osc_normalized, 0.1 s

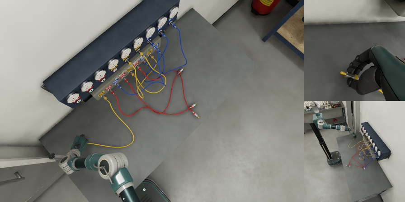R 648 -115 39, 11 2 -99, 56 -83 4, 10, tips 14 31 124, 25 55 125, 5 57 125, -10 40 60, -21 40 54. Base. Camera 321 -393 1322, 16 -15 -97, -69 -72 0

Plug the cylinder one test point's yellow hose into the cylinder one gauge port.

[-0.035, -0.004, 0.133, 0.042, 0.028, -0.045, 1.00, 0.000, 0.000, 0.000, 0.000, 0.000, 0.000, 0.000, 0.000, 0.000, 0.000, 0.000, 0.000, 0.000, 0.000, 0.000, 0.000, 0.000, 0.000]
